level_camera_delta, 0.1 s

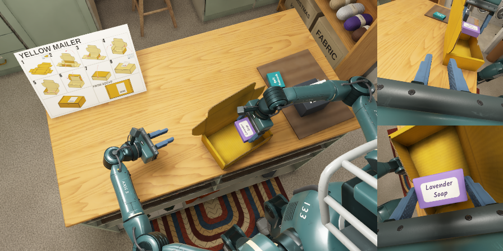R 215 1018 408, -27 95 -12, -39 1 92, 84. L -75 977 366, 79 35 50, 54 -1 -84, 30. Base. Camera 1139, 0 92 38, 100 0 0

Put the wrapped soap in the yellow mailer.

R455511477499488502490 L500500500 B500500500
